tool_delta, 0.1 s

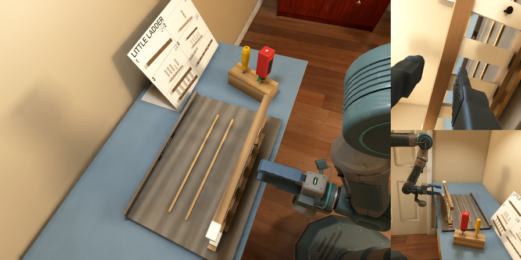R 111 641 235, -89 16 43, 15 99 -7, 44. Base. Camera 800, -10 85 52, 99 11 0

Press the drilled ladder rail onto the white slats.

R500495486488500500500 B500500500
